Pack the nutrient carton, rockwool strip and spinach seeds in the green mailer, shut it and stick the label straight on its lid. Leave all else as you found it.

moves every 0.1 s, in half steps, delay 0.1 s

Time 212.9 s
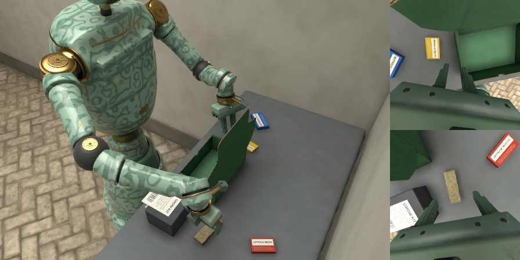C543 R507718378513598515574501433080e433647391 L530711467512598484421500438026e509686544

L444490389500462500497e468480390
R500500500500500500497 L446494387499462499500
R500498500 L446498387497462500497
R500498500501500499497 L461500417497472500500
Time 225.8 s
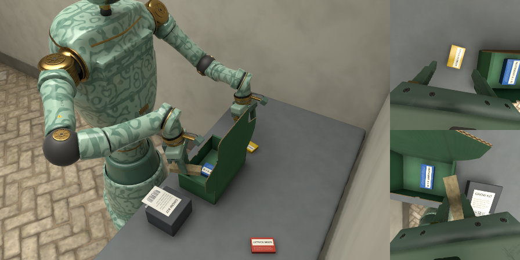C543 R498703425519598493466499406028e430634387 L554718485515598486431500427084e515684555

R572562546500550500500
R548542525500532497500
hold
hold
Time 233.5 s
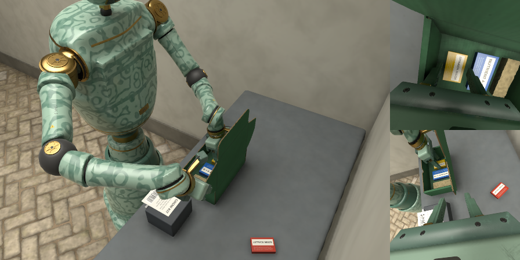C543 R505688392535579551582500443045e416641383 L527726459517598489445500417057e504687535

L504392504500502500500e518480484
L516406510500516500500
L530416518500534500497
L538418530500556500500
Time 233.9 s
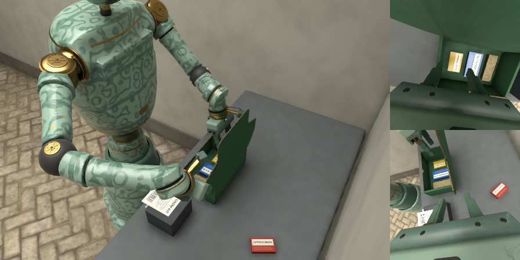C543 R505688392535579551582500443045e416641383 L532706462515598485431499428054e510682534

L544412538500572500500e569448538
L540418537500576500497e572436543
L534426534500578500500e564436541
L531436528500578500497e552438532
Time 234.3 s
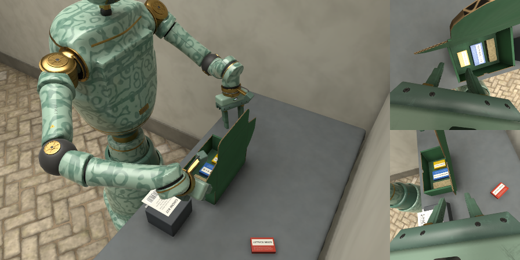C543 R505688392535579551582500443045e416641383 L540690469505598479403500476048e523671542

L531444522500578500500e540446520
L535456513500574500500e527454504
L544468504501572499497e520458489
L559478494501574499500e515454470
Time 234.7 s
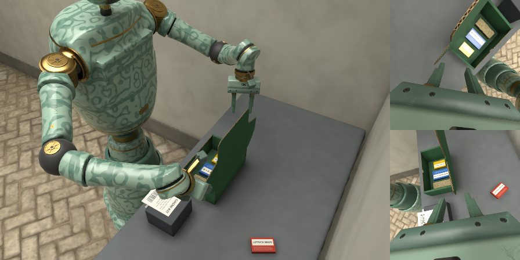C543 R505688392535579550582500443045e416641383 L547682471495598480403500524045e530660544

R500498500 L568484486500570500500e507454453
L547490490499546499500
L516496496
L501498501500502497500
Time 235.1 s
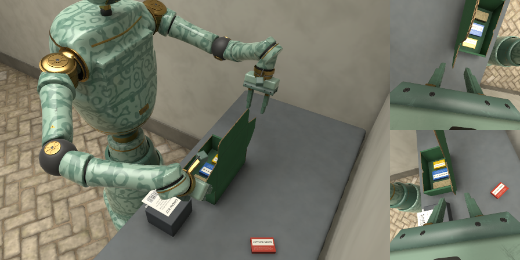C543 R505688392535579550582500443045e416641383 L556680469488598482417499555045e531654537

hold
L500500500
hold
hold
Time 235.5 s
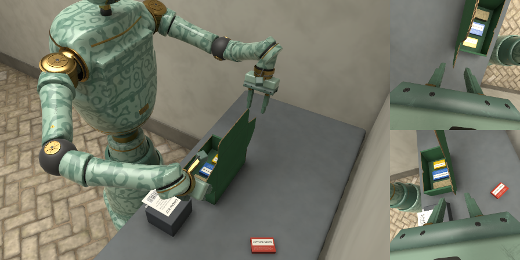C543 R505688392535579550582500443045e416641383 L557680469488598483416500555045e531654537

hold
hold
R514528523500498500500 L491536492
R526556542 L486572483
R527560544 L487576485
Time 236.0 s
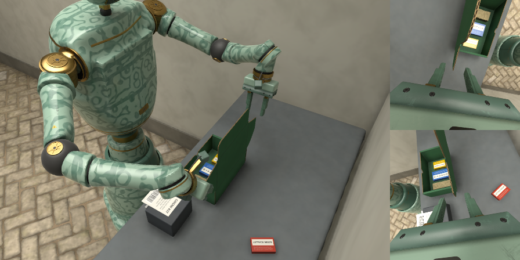C543 R508694396535579551583500444045e418644384 L555688467488598483416500555045e528659536

R519542530 L491550489
R509520517 L494524494
R501506507 L496508499
hold
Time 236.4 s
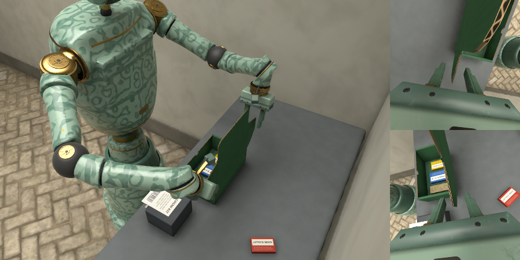C543 R511700400535579551583500444045e421647386 L554695466488598483416500555045e526663535

R497498500500500500460 L500500503500500500460
R497498500500500500460 L501498501500500500460
R500498500500500500460 L500498500500500500463
R500498500500500500485
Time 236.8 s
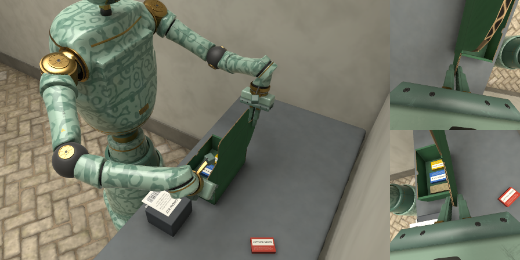C543 R510700400535579551583500444003e421647386 L554695466488598483416500555002e526663535

hold
hold
hold
L499498501
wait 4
L497498500
hold
hold
hold
R494500509500518500500 L493498501500482500500
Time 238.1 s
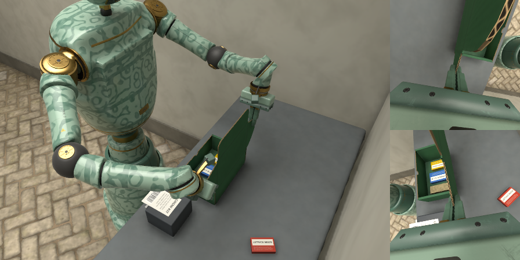C543 R510700400535579551583500444002e421647386 L554695466488598483416500555002e526663535

R489500514500534500500e452488483 L487498504500464500500
R483498520500540500500 L482498504500458500500
R483498520500542503500 L482498504500458500500
R487500521500542503500 L483500503500458500500e494514514
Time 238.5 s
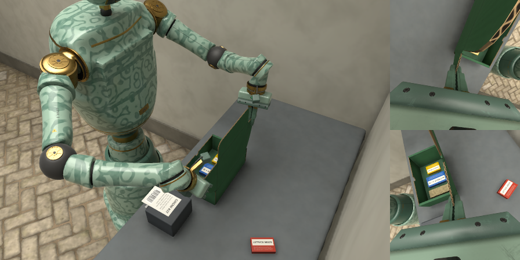C543 R508700403548579539563500423002e410645383 L551695467494598480405500530002e526665539

R490500521500542503500 L483498500500456500500
R492500523500542503500 L482498499500456500500
R492500523501540501500 L482498499500458500500
R493502524501538501500 L482500499500458500500
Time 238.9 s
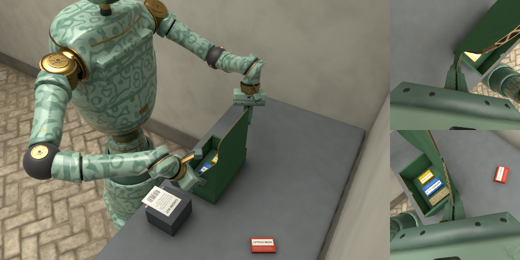C543 R506700406557579524539500408002e404643381 L549695467499598479400500502002e526667542

R494500525499540501500 L480500497500458500500
R496502527500540500500 L482500496499458499500
R496502527499540499500 L482500496497458497500e496510501
R496502527499540496500 L480500494496458496500e493512501
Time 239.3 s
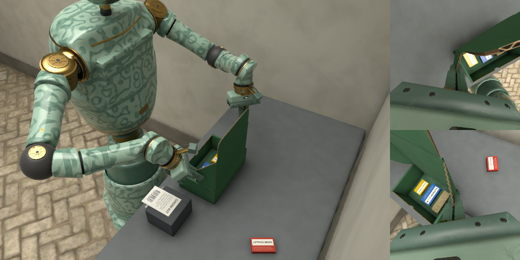C543 R505700410562578502505499400002e404645382 L545695467508598480405501467002e526668543

R499504527499540496500 L480500494494458497500e494510500
R500504525499538496500 L480502494494460497500
R499504524499538496500 L479502496493460496500
R499506527499536490500 L477502494490460493500
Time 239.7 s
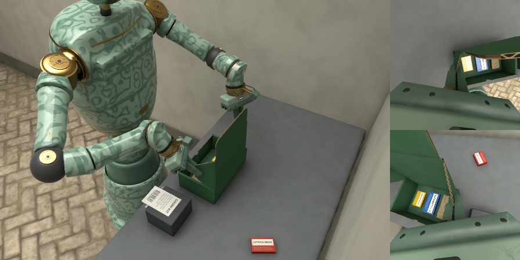C543 R504701414563575483478497403002e410651384 L542695466516597480418502443002e525669544

R499508527496536487500 L477504494487462490500
R497510528496536484500 L475506497486462489500
R499512527496534482500 L475508497484464487500
R497514525494530477500 L473510499480468483500
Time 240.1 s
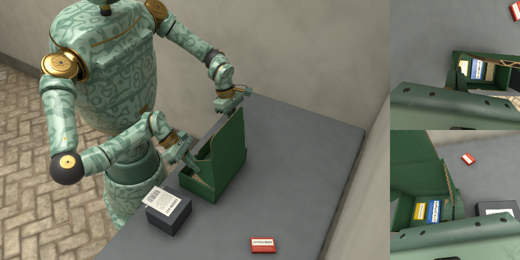C543 R504702420564566460448498415002e417662391 L537697466531593478441501419002e523673545

R496518524491526475500e514556540 L472514500477474480500
R492522523487516470500e503550534 L472518506476482476500
R489524520486508469500e493540527 L472520509476490473500
R492516514491502480500 L480514506484498482500
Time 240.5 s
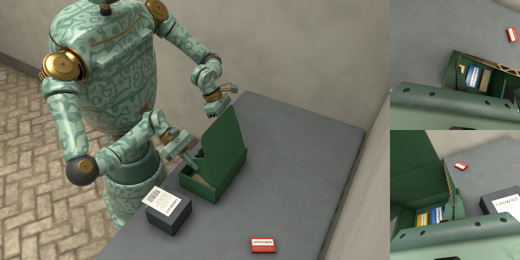C543 R502706423568550446436503423002e418673398 L533700467548583472453497412002e518680550

hold
R500502506500498500500 L497500497499502499500
hold
hold
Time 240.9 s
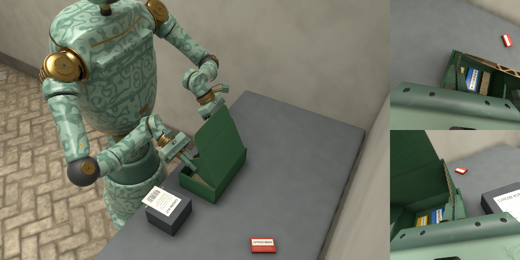C543 R502707424570544443435504424002e418675399 L531701468552579469454495411002e517681552

L496498499499502499524
hold
L499500499
hold
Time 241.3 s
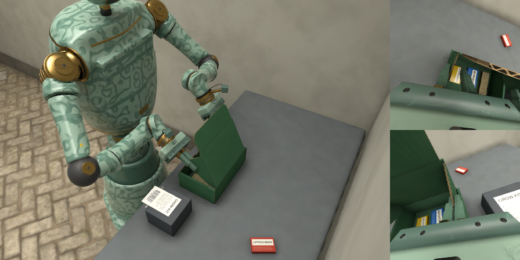C543 R502707424570544444436504423002e418674399 L531701468553579468453495412026e517681552

L496496501
L480472511
L463444523501502501507
L458426529507516501500
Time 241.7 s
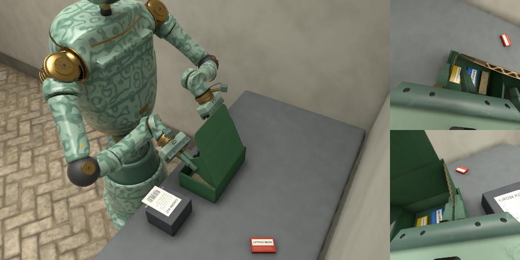C543 R502707424570544444436505423002e418674399 L528697469552579468453495412028e516682551

L462418527514532503510e525472486
L470418521523548503500e571416494
R500502500499500499500 L473418516530560504512e591374500
R497506500494498494500 L475426503531566505500e578366493
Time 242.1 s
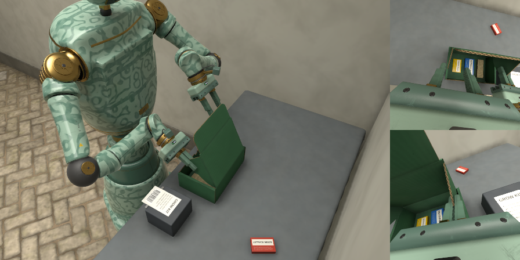C543 R502707424570544444436504423002e418674399 L520681474542584465431504428055e527667549

R494510500490496490500 L473434487533566507511e554382480
R493512499489494489500 L476446470533566507500e527412459
R493512499489494489500 L479454456533568507511
R492512500489496489500 L484468442530568507500e495450431
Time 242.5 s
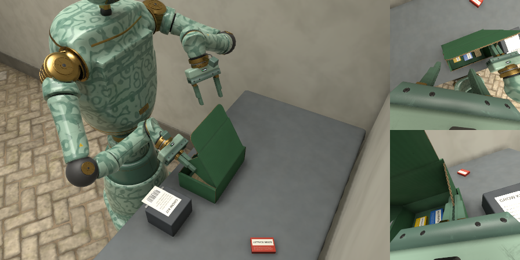C543 R501709424575535444440503420002e416675399 L515668470521593470405512470077e534648541

R492512500487496490500 L493476431528568506511e487452422
R493514501487494490500 L504488419528566506500e476458414
R494512500490494490500 L511500412528566506510e463460407
R494508500494496494500 L521510408527562504500e450462403
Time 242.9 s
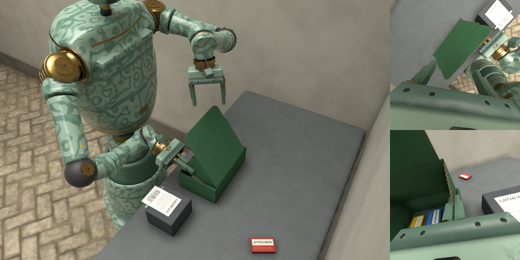C543 R499712424580523445443500418002e415676399 L515664455505599485403508522098e529638523

L529518411525558503500e436468400
L522516438516540501500e447478425
L510508473506516500500
hold
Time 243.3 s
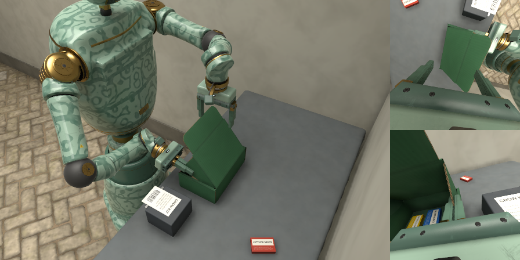C543 R499712424581521445444499417002e415676399 L519667439499600500416499555098e519633508

hold
L500500500499500499500
L500500500
hold
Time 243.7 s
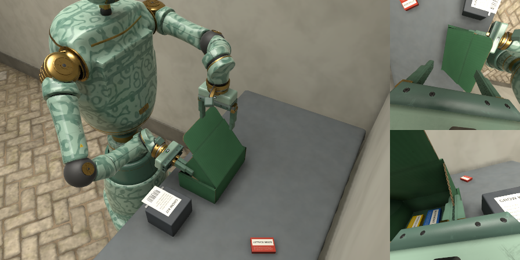C543 R499712424581521445444499417002e415676399 L519667439499600500416500555098e519633508

hold
L499534504
L496566507
L492564511
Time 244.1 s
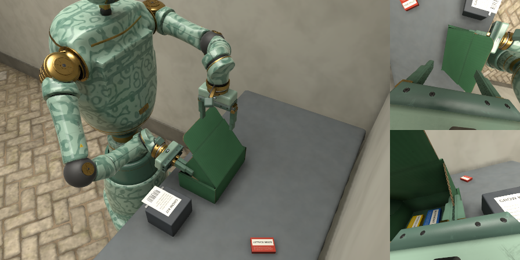C543 R499712424581521445444499417002e415676399 L519674440499600500416500555098e519638510

L487542513
L477532517
L468534521
L469540520
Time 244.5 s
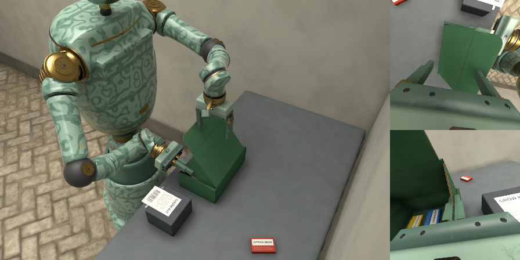C543 R499712424581521445444499417002e415676399 L515682443500600499416500555098e521645513

L476548516
L486554509e490546507
L494558503e484550504
L500558500
